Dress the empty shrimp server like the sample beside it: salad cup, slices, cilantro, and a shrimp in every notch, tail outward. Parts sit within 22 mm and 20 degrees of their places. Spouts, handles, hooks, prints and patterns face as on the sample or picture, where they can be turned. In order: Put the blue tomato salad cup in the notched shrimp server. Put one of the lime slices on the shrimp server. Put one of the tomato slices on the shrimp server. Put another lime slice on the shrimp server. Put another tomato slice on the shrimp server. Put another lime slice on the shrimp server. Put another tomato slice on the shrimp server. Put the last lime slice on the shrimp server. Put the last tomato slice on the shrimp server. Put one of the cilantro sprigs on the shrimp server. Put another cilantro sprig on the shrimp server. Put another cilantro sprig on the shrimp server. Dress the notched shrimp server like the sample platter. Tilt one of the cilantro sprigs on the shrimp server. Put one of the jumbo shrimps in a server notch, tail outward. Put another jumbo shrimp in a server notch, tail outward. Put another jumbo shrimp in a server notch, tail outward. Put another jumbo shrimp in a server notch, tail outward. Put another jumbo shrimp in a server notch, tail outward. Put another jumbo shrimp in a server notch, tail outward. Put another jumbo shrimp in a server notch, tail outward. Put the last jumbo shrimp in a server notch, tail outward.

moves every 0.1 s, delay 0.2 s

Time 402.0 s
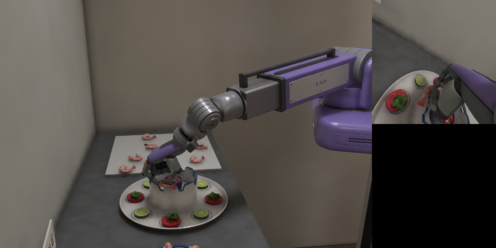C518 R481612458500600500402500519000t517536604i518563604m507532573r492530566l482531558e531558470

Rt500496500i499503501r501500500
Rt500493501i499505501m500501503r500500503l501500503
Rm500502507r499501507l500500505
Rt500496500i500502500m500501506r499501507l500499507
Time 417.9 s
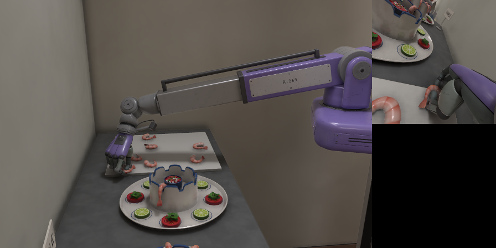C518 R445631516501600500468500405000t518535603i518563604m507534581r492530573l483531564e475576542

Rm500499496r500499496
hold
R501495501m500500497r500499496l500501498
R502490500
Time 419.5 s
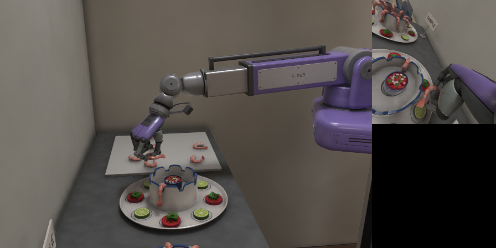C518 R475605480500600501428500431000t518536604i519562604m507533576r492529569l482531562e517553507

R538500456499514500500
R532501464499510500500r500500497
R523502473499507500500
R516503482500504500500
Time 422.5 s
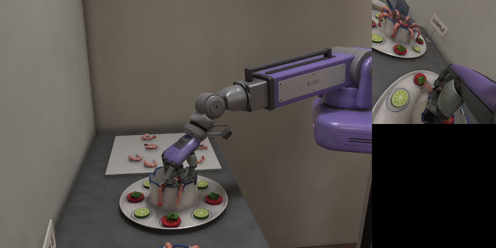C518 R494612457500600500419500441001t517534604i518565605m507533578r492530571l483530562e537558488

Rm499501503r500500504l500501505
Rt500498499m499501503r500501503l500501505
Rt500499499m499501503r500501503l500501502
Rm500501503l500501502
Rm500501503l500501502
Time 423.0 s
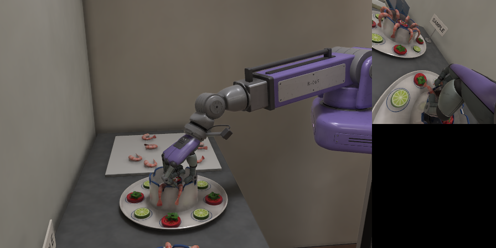C518 R494612457500600500419500441009t518528604i517568605m506535584r492531578l482532569e537558488

Rm500501503
R500497501m500501502
R500494501
R501489500500497500500m500501501
R501485499500492500500
R501487499501483500500
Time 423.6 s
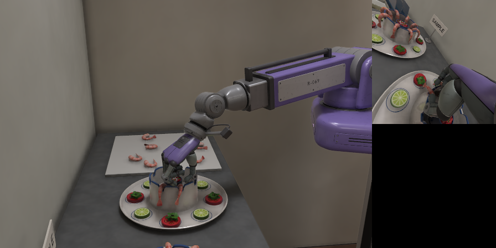C518 R494610457500600500419500441009t518528604i517568605m506536586r491531578l482532571e537557488

R501491498502474500500
R502495497502468500500
R502496497502465500500
R502497496502463500500
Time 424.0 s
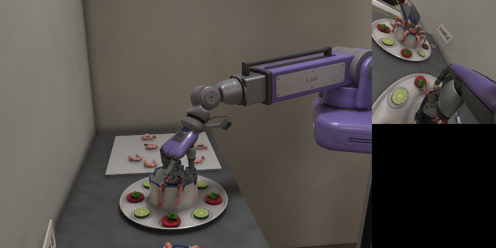C518 R494606457499600502437501422010t518528604i517568605m506536587r491531578l482532571e531553490

R502498496502463500500
R502499496502463500500
R502500497502463501500
R502500497502463501500
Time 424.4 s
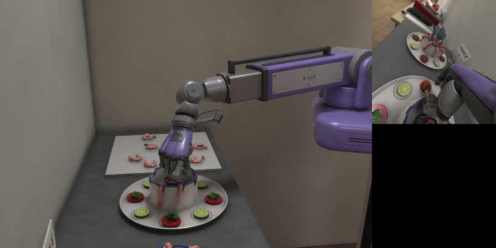C518 R495606455497600505481504402010t518528604i517568605m506536587r491531578l482532571e520552490

R502501498501463501500
R502501498501463501500
R502502498501463501500
R502502498502463502500
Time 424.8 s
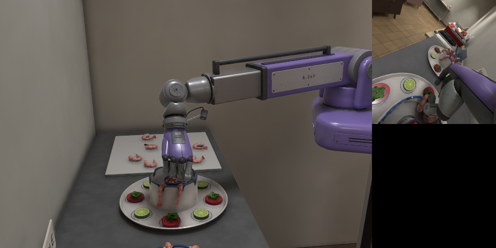C518 R495606453492600504536506407010t518528604i517568605m506536587r491531578l482532571e509552485

R502503498501463502500
R502503499501463502500
R502503500501464502500
R502503499500464502500
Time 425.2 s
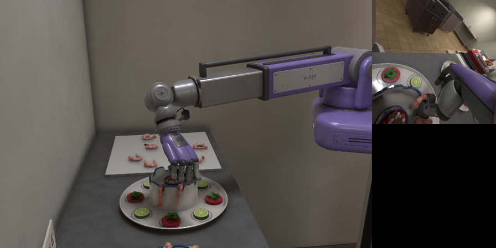C518 R496607452489599501573509432010t518528604i517568605m506536587r491531578l482532571e502553477

R502503499500464502500
R501504500500464502500
R501504500499465502500
R501504500499470502500
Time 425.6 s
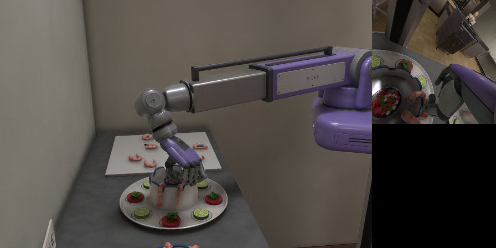C518 R496609452487599494596511474010t518528604i517568605m506536587r491531578l482532571e498554468

R501503500499475501500
R501502500500481501500
R500502501500486501500
R500501501500493501500
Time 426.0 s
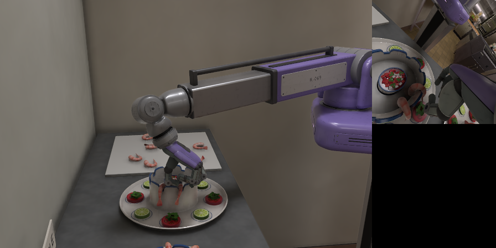C518 R496611451488599488598513513010t518528604i517568605m506536587r491531578l482532571e498555462

hold
hold
R501499500500500500500
hold
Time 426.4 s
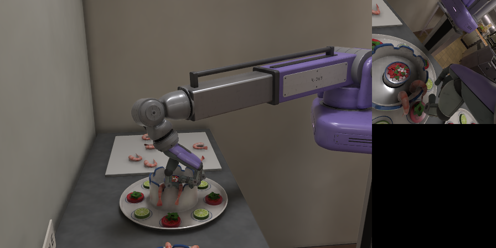C518 R496611451489598487597514522010t518528604i517568605m506536587r491531578l482532571e498555460

hold
hold
R497507504
R494514507500499500500t500503499i500497499m500500499r500500498l501500499
R494518506t500501500i500499500m500501500r500500499l501500500
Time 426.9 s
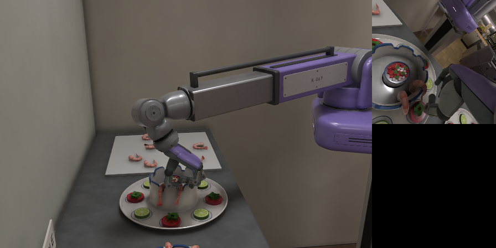C518 R496612451489598487597514522010t518528604i517568605m506536587r491531578l482532571e498556461

R497515503t500501500i500499500m499500500
R500509502t500504499i501496499m500499498r500499498l501500499
Rt500499500i500499500m500500501r499500500l500500501
Rt500503499i500496499m500500499r500500499l500500499
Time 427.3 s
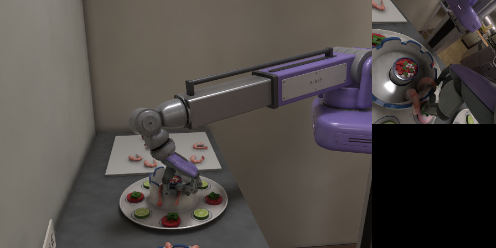C518 R494618453489599487596514523007t518530603i518566605m506536586r492531578l482532570e496562461

Rt500499501i500501501m500501501r500500501l500501501
hold
Rt500501501i500498500
R502499501t500504500i500495499m500500501
R503499501t500505500
R503499501t500504500i501495499
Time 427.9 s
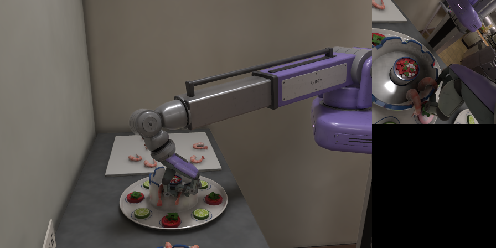C518 R494618453489599487596514523003t518532604i518563605m506536586r491531578l482533570e496562462

R502499501i501496499
R502499501t500502500i501496499
R502499501t500502500i501496499
R503500500500500499500t500501500i500498500
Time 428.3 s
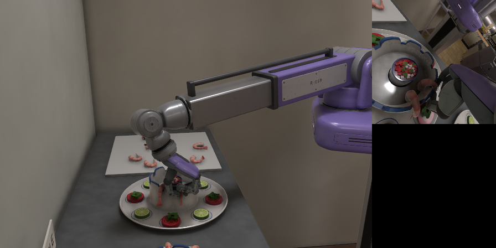C518 R495618453489599487596514523000t518536604i519558603m506536587r491531578l482533570e497562462

R503501500501500498500t500500499m500499499r500500498l501499499
R503501499501499497500m500499497r500499497l501499498
R503501499501499496500t500502499i500498499m500499496r500499496l501499497
R502501499501500497500r500499496
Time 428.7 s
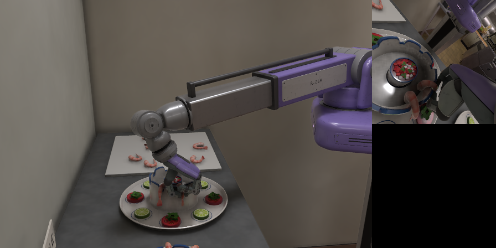C518 R496619453491599488597511524000t517536604i519557604m506536586r491531577l482532569e497562461

R501500500501500498500m500499497
R501499501l501500499
Rr500500498
R501498501
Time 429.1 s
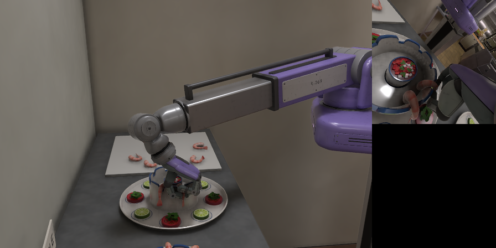C518 R496619452495599489597508524000t517537604i519556604m506535582r492530574l482531567e495563460

hold
hold
hold
Ri500499499
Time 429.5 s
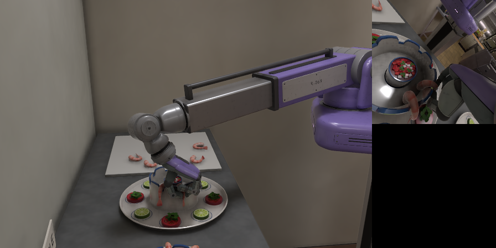C518 R496619453495599489597508524000t517537604i519557603m506535582r492530574l483531566e495563460

Rt500500499i500500499r500500501
Rt500499500i500501500r500500501
Rr500500499
Rt500498500i500501500r500500499
Rt500498500i500502501
Rt500495500i499505501
Rt500493501i498508501m500501503r500500502l500500502
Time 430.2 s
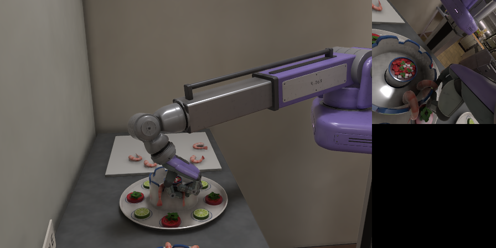C518 R496619453495599489597508524000t517535604i519558604m506535582r492530574l483531566e495563460

Rt500495501i499507501r500501503
Rt500498500m500501503l500501502
Rm500501503r499501502l500501502
Rl500501503
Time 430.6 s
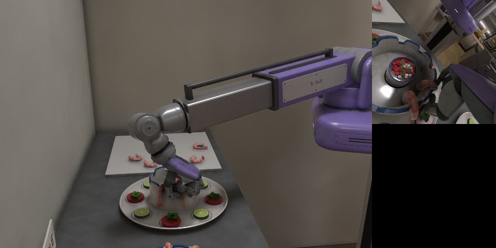C518 R496619453495599489597508524007t517529605i518566605m506536585r492531577l482532568e495563460

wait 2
R501499500
R501498498
R502495496
R503491495499500502500
R504487494498501503500
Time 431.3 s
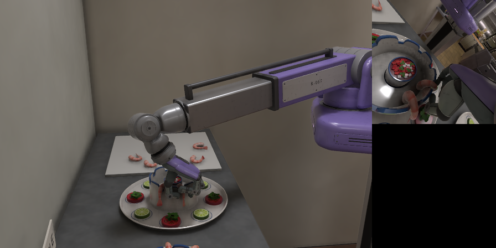C518 R496619452495599489597508524007t517529604i518566605m506536586r491532578l482532570e496563459

R504484495498501505500
R503486497
R501492499499500502500
hold
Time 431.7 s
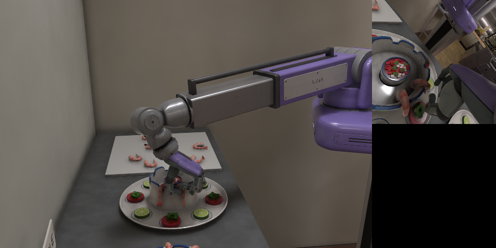C518 R497614450490599487596513523007t517529604i518566605m506536586r491532578l482532570e499557459

hold
hold
hold
R500491506500503504500t500499499i499502500
R499484512500508508500
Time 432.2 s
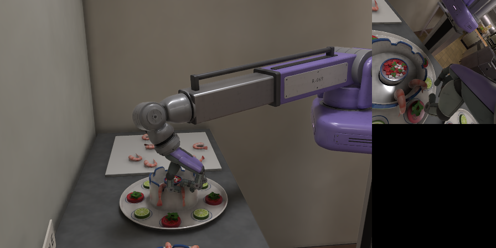C518 R497613449489598486596514523007t517529604i518566605m506536586r491532578l482532570e499557459

R497481523502517512500t500499500
R494485532504525514500
R492489537505530514500
R491492538506533514500
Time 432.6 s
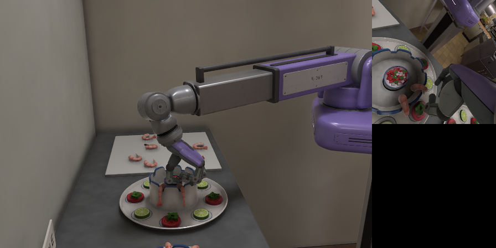C518 R495607457473596493596527504009t518528604i517568605m506536587r491532578l482532570e504550468

R491494537507535512500
R491494535506536511500
R491495533506536510500
R491496532505536509500
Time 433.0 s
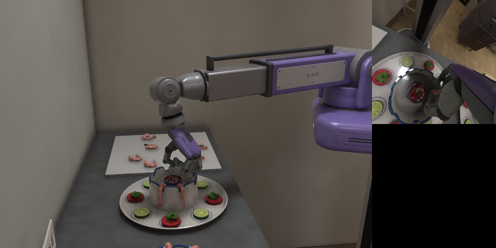C518 R491605470461591514586542469009t518528604i517568605m506536587r491532578l482532570e510547481

R491497531504537509500
R491497531503537508500
R491497530503537508500
R490498530502537507500
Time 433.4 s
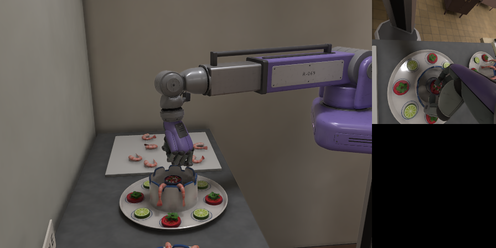C518 R487603484463584539555554436009t518528604i517568605m506536587r491532578l482532570e512545490

R490498530501537507500
R490499530500537507500
R490499529500537507500
R490499529500537507500
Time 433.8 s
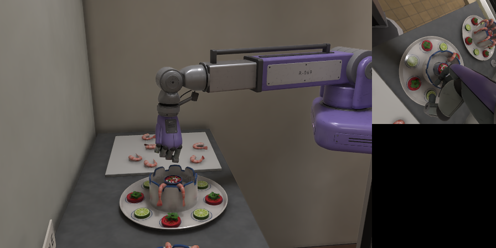C518 R483603496480581555513558420009t518528604i517568605m506536587r491532578l482532570e511545498

R490498529499536507500
R490498529499537507500
R490498530498537507500
R490499530498537507500
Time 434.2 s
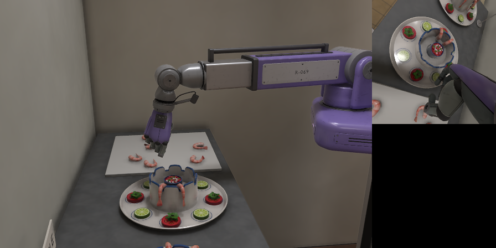C518 R480603507502580560467557424009t518528604i517568605m506536587r491532578l482532570e509545506

R491499530498537507500
R491499530498537507500
R491498530497537507500
R491498531497537507500
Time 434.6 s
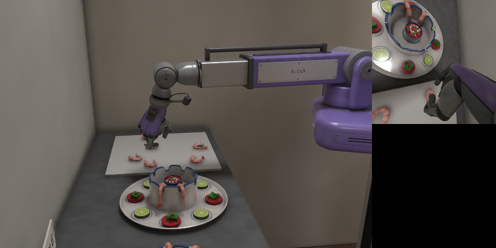C518 R476603520526584549426549455009t518528604i517568605m506536587r491532578l482532570e507546515

R492498532497537507500
R492499532497536507500
R492499531497536507500
R492499532498537508500
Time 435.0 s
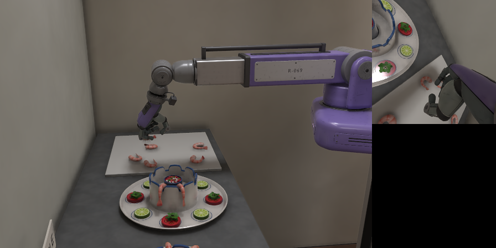C518 R473602530537588531410542490009t518528604i517568605m506536587r491532578l482532570e504546524

R493499532498537508500
R493500533498537507500
R493501533499537507500
R493502534500537507500
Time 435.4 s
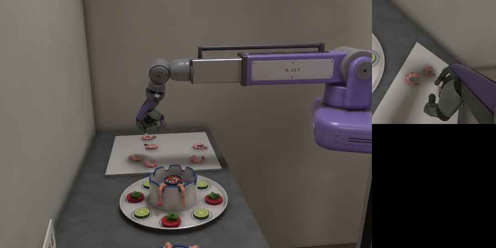C518 R470603541538592509412533534009t518528604i517568605m506536587r491532578l482532570e501546533

R493504534500538507500
R493505534500537507500
R493506534501537507500
R494508534502537507500
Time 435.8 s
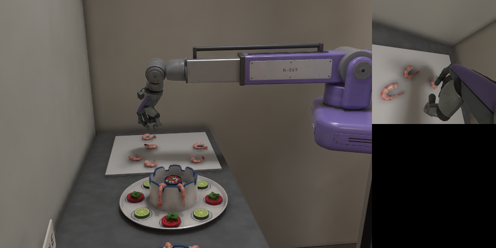C518 R466604554529595490437527573009t518528604i517568605m506536587r491532578l482532570e497548541

R493510534503537506500
R493512535504538506500
R492513535506537505500
R492515536507537504500
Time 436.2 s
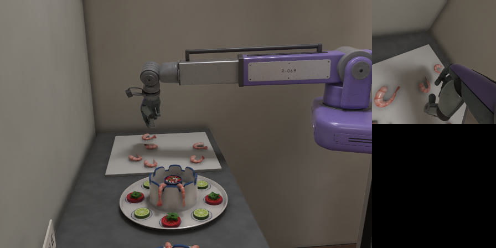C518 R462608567513597482479521595009t518528604i517568605m506536587r491532578l482532570e490552549

R491518536508536503500
R491519537509535503500
R491519535509531501500
R492517531508527499500
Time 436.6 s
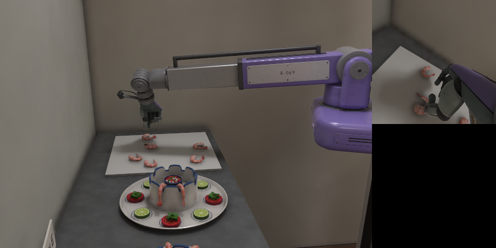C518 R458615581500599488527512596009t518528604i517568605m506536587r491532578l482532570e478560557

R494514523506520498500
R496511516504514497500
R499506508502508498500
hold
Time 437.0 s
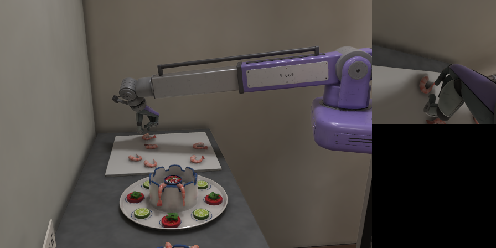C518 R455622592498600498557502582009t518528604i517568605m506536587r491532578l482532570e467568564

hold
R501499500
hold
hold
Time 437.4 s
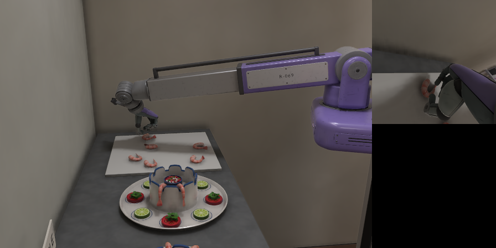C518 R455623594500600500561500579009t518528604i517568605m506536587r491532578l482532570e466569565

R501505500500499500500
R501511500
R500516500500499500500
R500516500
R501513500
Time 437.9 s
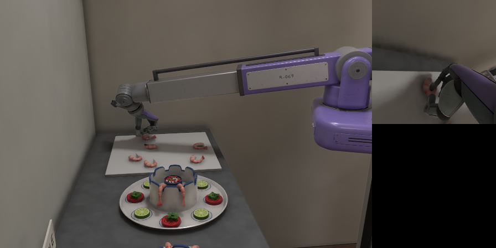C518 R454627594500600500560500580009t518528604i517568605m506536587r491532578l482532570e466572565

R502509500
hold
R501501500
hold
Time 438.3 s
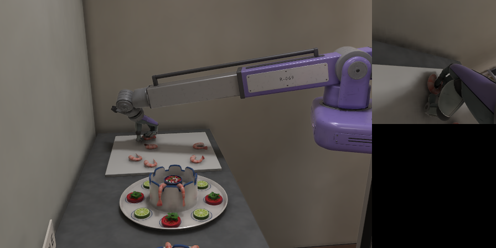C518 R455631593500600500560500580009t518528604i518568605m506536587r491532578l482532570e466576564

R501501500500499500500
Ri500500501
hold
Rt500504500i500498501
Rt500505500i500496500
hold
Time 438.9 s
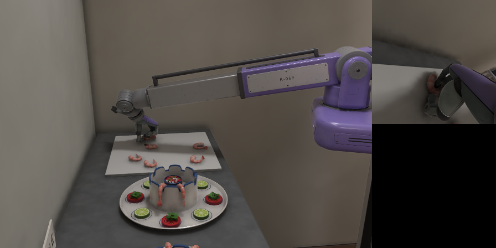C518 R455631593500600500559500580009t518528604i518568605m506536587r491532578l482532570e466576564

Ri501496500
Ri501496500
Rt500501500i501496500
Rt500502500i500496500
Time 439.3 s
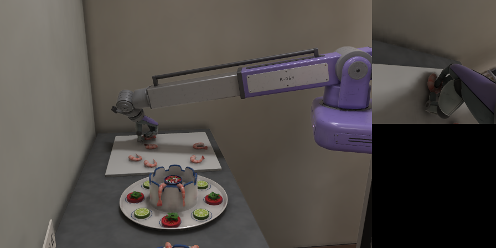C518 R455631593500600500559500580002t517533604i518563604m506536587r491532578l482532570e466576564

Rt500501500i500496500
Rt500500499i500499500
Rt501503497i501497498m500499496r500499496l501500497
Rm500498496l501499496
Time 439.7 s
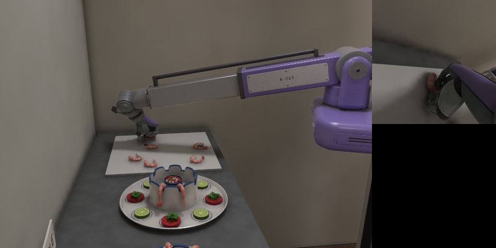C518 R455631593500600500559500580000t517533605i519560604m506536587r491532578l482532570e466576564

Rt500505498i500496498m500498496r500499496
Rt499503499m500498496r500499496l501499496
Rm500498496r500499496l501500496
Rm500499496r500499496l501500496
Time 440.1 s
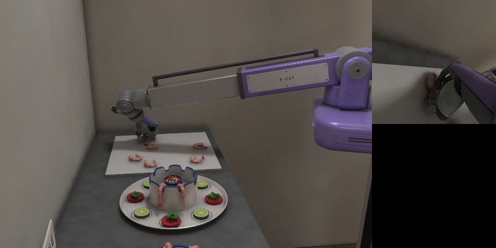C518 R455631593500600500559500580000t518535603i519560603m507534583r491531575l483531566e466576564

Rm500499496r500499496l501500497
Rt500502499m500499496r500499496l501500497
R501499501
R501496501m500500497r500499496
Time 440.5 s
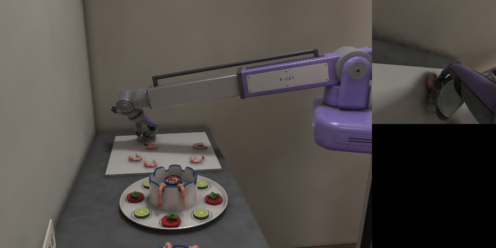C518 R454631593500600500559500580000t518535604i519560604m507532576r491529570l483531560e466576564

R502491499
R504484493500499500500t500503498i501495498m500500497r500500497
R508479483500497500500
R516479467500493500500
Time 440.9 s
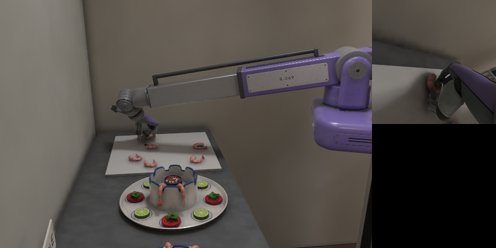C518 R455629592500600500559500581000t518535604i519560604m507533574r492528568l483531559e466574563

R523482452500489500500
R527485441500485500500
R528487438500482500500
R529488437500479500500
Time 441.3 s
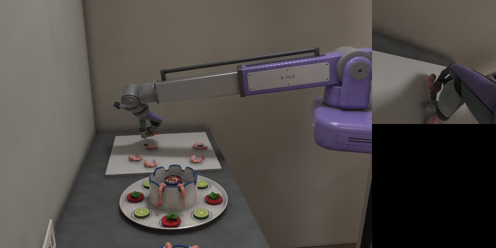C518 R462622576500600500547500588000t518535604i519559604m507532573r492529567l483531559e478567547

R529488437500477500500
R529488436499476500500
R529488437499475500500
R529488437499475500500
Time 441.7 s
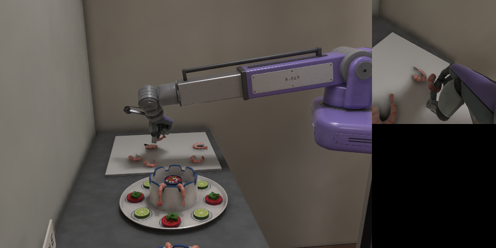C518 R473617550500600501519499598000t518535604i519559604m507532573r492529567l483531559e497564524

R529489437499474500500
R529489437499474500500
R529489437500475500500
R528488437500476500500
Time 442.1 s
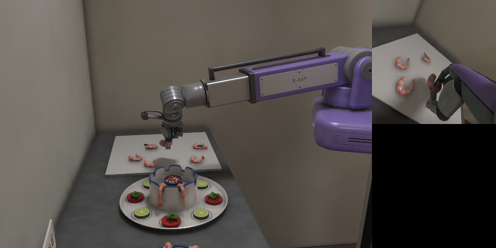C518 R485613525500600500484499599000t518535604i519559604m507532573r492529567l483531559e518560504

R528489436499477499500
R528489437499479499500
R527490440499481500500
R524491446499485500500
